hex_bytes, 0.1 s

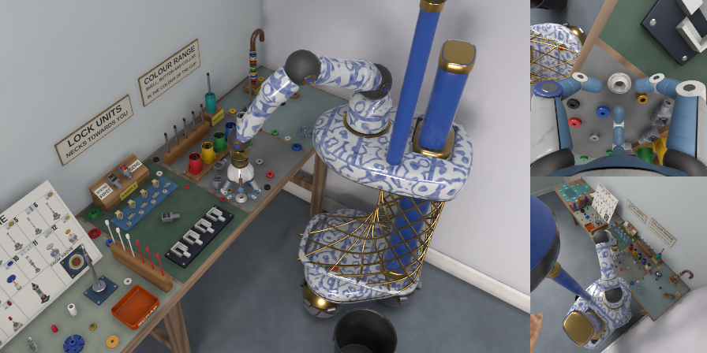R -83 1345 1216, -1 100 0, -88 -1 47, 48, tips 0 -32 132, 27 16 133, -27 16 133. Base. Camera 1376, 0 72 69, 100 0 0

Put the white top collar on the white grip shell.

7F780F83E800800800AA2800800800800800800800800800800800800
